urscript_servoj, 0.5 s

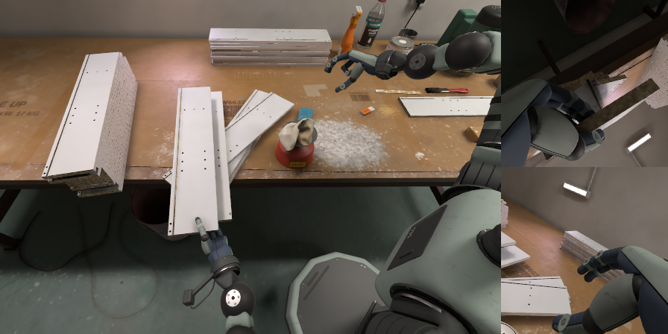R joints 158 53 62 124 68 10 12, 504 -216 1043, 48 35 -81, 84 -45 30, 54, tips 12 6 105, 20 72 105, 6 73 106, -9 33 56. L joints 114 92 45 132 -10 19 89, 515 285 880, 87 -21 45, -37 31 87, 13, tips 13 -28 103, 18 -50 105, 4 -56 105, -10 -57 101. Torso joints 542. Camera 271 369 1428, 40 -43 -81, -72 -69 2
servoj([2.7625, 0.9330, 1.0765, 2.1568, 1.1799, 0.1675, 0.2176]) # right
rq_move(83) # right
set_thumb([0.012, 0.006, 0.105]) # right
set_index([0.020, 0.072, 0.105]) # right
set_middle([0.006, 0.073, 0.106]) # right
set_ring([-0.009, 0.033, 0.056]) # right
servoj([1.9979, 1.6031, 0.7835, 2.3032, -0.1688, 0.3339, 1.5553]) # left
rq_move(215) # left
set_thumb([0.013, -0.028, 0.103]) # left
set_index([0.018, -0.050, 0.105]) # left
set_middle([0.004, -0.056, 0.105]) # left
set_ring([-0.010, -0.057, 0.101]) # left
set_torso([0.542])

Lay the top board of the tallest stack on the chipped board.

servoj([2.7629, 0.9338, 1.0765, 2.1583, 1.1802, 0.1681, 0.2182]) # right
rq_move(84) # right
set_thumb([0.012, 0.006, 0.104]) # right
set_ring([-0.009, 0.033, 0.055]) # right
servoj([1.8735, 1.5714, 0.6411, 2.3779, -0.4808, 0.3476, 1.3627]) # left
rq_move(255) # left
set_thumb([0.017, -0.049, 0.095]) # left
set_index([0.016, -0.034, 0.097]) # left
set_middle([0.004, -0.043, 0.100]) # left
set_ring([-0.010, -0.050, 0.099]) # left
